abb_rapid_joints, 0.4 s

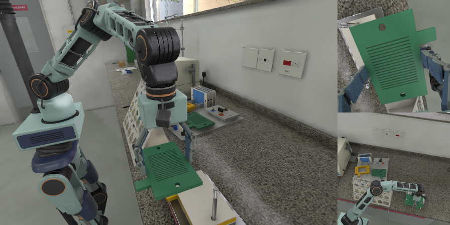R joints 31 51 -48 70 37 76 12, 364 -500 191, 0 1 -100, -100 -1 0, 109. Torso joints 451. Base. Camera 268 -865 498, 27 87 -41, 95 -32 -7
MoveAbsJ [30.8,50.6,-48.2,69.6,36.6,75.6,12.2], vmax, fine, tool0;
g_MoveTo 108.9;
Set_torso [450.9];
Set_base [0.0,0.0,0.0];

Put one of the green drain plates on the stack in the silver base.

MoveAbsJ [31.7,53.3,-47.3,63.7,37.0,77.9,15.1], vmax, fine, tool0;
g_MoveTo 98.4;
Set_base [-0.1,0.0,0.0];
